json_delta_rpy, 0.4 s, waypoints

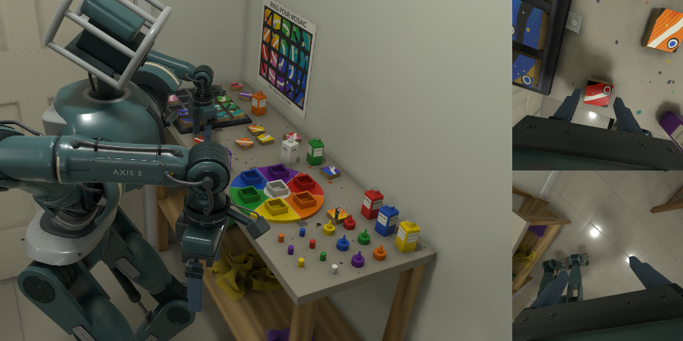R 361 -411 301, 0 0 -100, 0 -100 0, 110. L 117 516 38, -1 1 -100, 71 -71 -1, 60. Base. Camera 513 -1056 923, -11 84 -53, 98 17 7

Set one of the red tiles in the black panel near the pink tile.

{"right": {"position": {"x": 0.0, "y": -0.1, "z": 0.0}}, "left": {"position": {"x": -0.3, "y": -0.1, "z": -15.5}, "grip": 0.36}, "base": {"forward": -0.1, "left": -0.2, "turn_left": 0.0}}
